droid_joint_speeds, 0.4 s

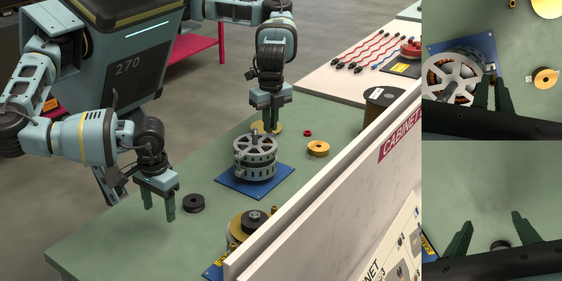R joints 93 56 -76 102 76 -86 -46, 496 -318 62, 0 0 -100, -100 -1 0, 68. L joints 113 22 -92 86 -93 86 39, 544 84 129, 1 0 -100, 42 91 0, 12. Torso joints 410. Base. Camera 1195 -890 784, -58 64 -51, 76 65 -5

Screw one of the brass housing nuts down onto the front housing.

[0.01, 0.00, 0.00, 0.01, 0.00, -0.01, 0.00, 0.38, 0.05, 0.01, -0.06, 0.02, 0.03, -0.04, -1.99, 1.00, -0.002, 0.000, 0.000, 0.000]
